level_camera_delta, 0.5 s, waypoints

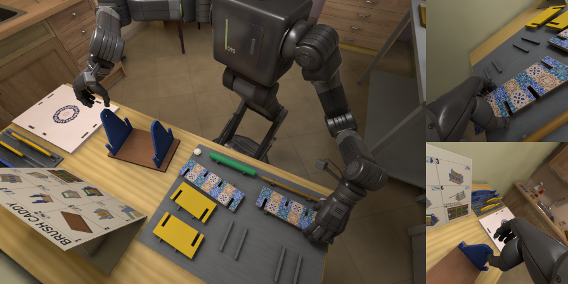R -391 473 488, -4 100 -1, -100 -4 3, 39, tips 15 20 124, 21 74 125, 4 74 125, -13 74 121, -27 76 109. L 307 682 162, -10 99 5, 53 1 85, 68, tips 17 -8 125, 21 -91 125, 4 -91 125, -13 -91 122, -27 -89 109. Base. Camera 720, -1 82 57, 100 1 0

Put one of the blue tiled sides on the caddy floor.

R543486488508464514491t501502500i500498500m501498500r500499500l500499500 L441426511515493518485t498454488i499527498m501516498r500507500l500501500 B500500500
